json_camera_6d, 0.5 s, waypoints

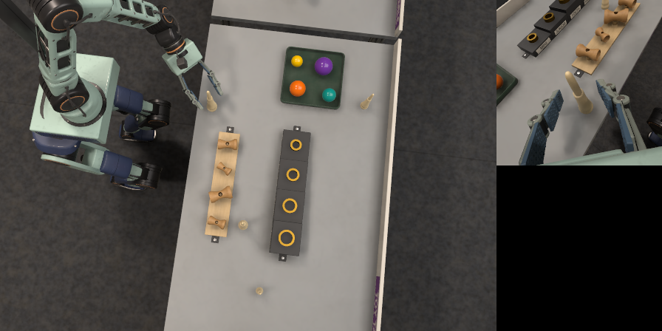R -127 -218 1460, 45 68 58, -79 61 -10, 64. Base. Camera 1499, 0 -17 -98
{"arm": {"position": [-0.127, -0.218, 1.460], "rotation": [0.421, 0.408, -0.811, -0.787, 0.608, -0.102], "gripper": 0.064}, "base": [0.000, 0.000, 0.000]}

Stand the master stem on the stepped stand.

{"arm": {"position": [-0.123, -0.211, 1.468], "rotation": [0.423, 0.409, -0.809, -0.784, 0.613, -0.100], "gripper": 0.054}, "base": [0.000, 0.000, 0.000]}
